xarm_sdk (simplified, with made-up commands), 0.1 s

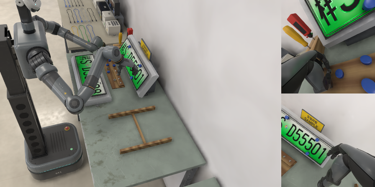R 560 -250 266, 1 9 -100, 100 1 1, 80, tips 17 -2 124, 28 95 125, 6 95 125, -17 95 121. L 605 272 12, 4 0 -100, -94 -33 -4, 4, tips 17 -31 108, 25 -59 109, 6 -44 75, -13 -40 66. Base. Camera 129 -1348 1209, 33 65 -69, 92 -37 9
right.set_servo_cartesian([560.1, -250.1, 266.4, 179.5, -5.2, 90.9])
right.set_gripper_position(710)
right.move_thumb(16.8, -1.5, 124.0)
right.move_index(28.0, 95.3, 124.6)
right.move_middle(5.6, 95.0, 124.6)
right.move_ring(-16.9, 95.4, 121.2)
left.set_servo_cartesian([605.1, 272.1, 11.8, -177.9, -0.4, -70.9])
left.set_gripper_position(38)
left.move_thumb(17.1, -30.7, 107.6)
left.move_index(25.1, -59.5, 109.1)
left.move_middle(5.6, -43.6, 74.7)
left.move_ring(-13.1, -40.3, 66.4)
base.move(0.0, 0.0, 0.0)

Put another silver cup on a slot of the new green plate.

right.set_servo_cartesian([560.2, -250.1, 266.3, 179.5, -5.2, 90.9])
right.set_gripper_position(708)
right.move_thumb(16.8, -1.6, 123.6)
right.move_index(27.9, 95.4, 124.5)
right.move_middle(5.6, 95.1, 124.6)
right.move_ring(-16.5, 95.3, 121.2)
left.set_servo_cartesian([605.1, 272.3, 11.3, -178.0, -0.4, -70.9])
left.set_gripper_position(20)
left.move_thumb(18.1, -31.8, 105.8)
left.move_index(25.1, -57.7, 107.1)
left.move_middle(5.6, -43.6, 71.7)
left.move_ring(-13.1, -40.3, 63.3)
